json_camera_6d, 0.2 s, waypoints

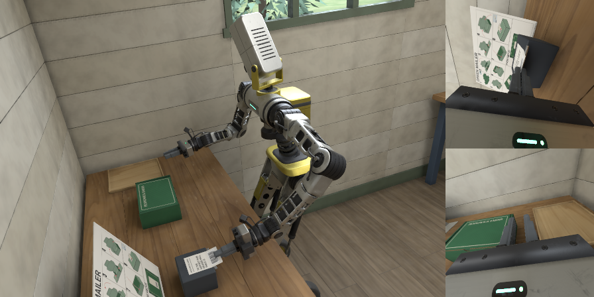R -271 33 1625, -91 36 -23, -37 -39 84, 18. L -16 350 1110, -91 40 -15, 28 82 49, 0. Base. Camera 892, -10 -89 -45
{"right": {"position": [-0.271, 0.033, 1.625], "rotation": [-0.214, -0.847, -0.486, -0.366, -0.392, 0.844], "gripper": 0.018}, "left": {"position": [-0.016, 0.350, 1.110], "rotation": [-0.317, -0.402, 0.859, 0.282, 0.825, 0.490], "gripper": 0.000}, "base": [0.000, 0.000, 0.000]}

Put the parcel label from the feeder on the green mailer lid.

{"right": {"position": [-0.271, 0.034, 1.625], "rotation": [-0.221, -0.848, -0.482, -0.357, -0.389, 0.849], "gripper": 0.018}, "left": {"position": [-0.012, 0.341, 1.105], "rotation": [-0.317, -0.403, 0.858, 0.297, 0.817, 0.494], "gripper": 0.000}, "base": [0.000, 0.000, 0.000]}
